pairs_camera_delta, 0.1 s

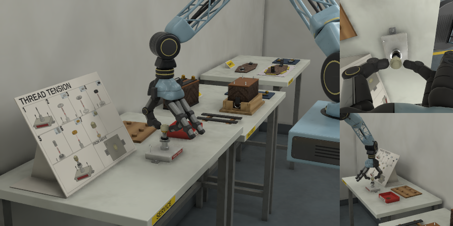R -16 54 1634, 0 96 28, 81 16 -56, 34, tips 0 -30 158, 30 121 160, 0 27 160, -30 124 157. Camera 578, 0 -96 -27

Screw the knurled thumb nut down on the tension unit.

position x=+0 y=+0 z=+0 rotation rx=+0.0 ry=+0.6 rz=-0.4 grip=-9 thumb thumb_x=+0 thumb_y=+4 thumb_z=+0 index index_x=+0 index_y=+3 index_z=-3 middle middle_x=+0 middle_y=-5 middle_z=+0 ring ring_x=+0 ring_y=+0 ring_z=+0
